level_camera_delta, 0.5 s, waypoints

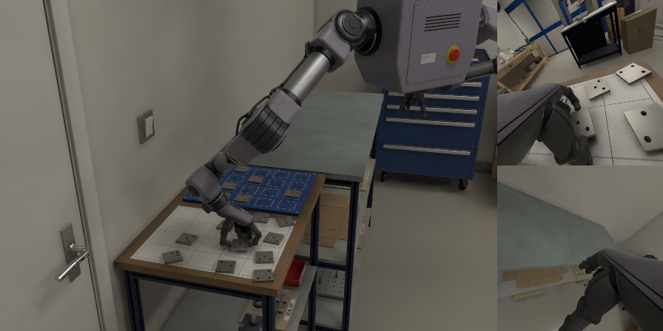R 635 613 1914, 0 100 0, -47 0 88, 96, tips 15 -12 123, 26 105 124, 5 106 125, -16 106 122, -40 102 103. L -42 804 1261, 0 99 -16, -99 -2 -12, 27, tips 14 -18 109, 24 -76 109, 5 -43 68, -11 -40 60, -27 -38 55. Base. Camera 809, -1 40 92, 100 2 0

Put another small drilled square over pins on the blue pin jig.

R499500500500500500500 L490470580500473499486t504487497i499514496m500499495r500499497l500499497 B500500500
